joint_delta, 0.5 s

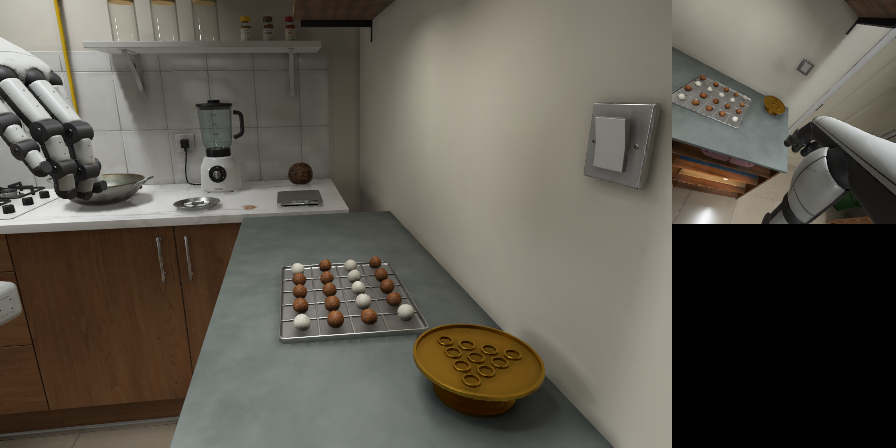R joints 16 -16 112 -3 57 -36, 534 -73 309, 0 0 -100, 100 0 0, 136, tips 21 -15 175, 30 148 177, 6 149 178, -18 150 173, -40 147 146. Torso joints 533. Base. Camera 982 -504 397, -17 94 -29, 98 17 -2

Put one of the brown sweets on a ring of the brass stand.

R499501500499499501471i493500499m502426462r502427475l506446502
